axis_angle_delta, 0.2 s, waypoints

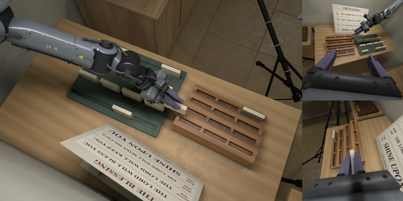R 395 -236 186, 71 28 -64, 37 -93 0, 13. L 438 115 407, -5 -78 -63, -100 2 5, 94. Base. Camera 587 -453 998, -30 19 -94, 66 75 -6

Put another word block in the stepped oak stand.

right position: 2.7 4.6 -0.7; rotation: -0.04 0.12 -0.99 0.5; gripper: 0.0
left position: 0.0 0.0 0.0
base: 0.0 0.0 0.0
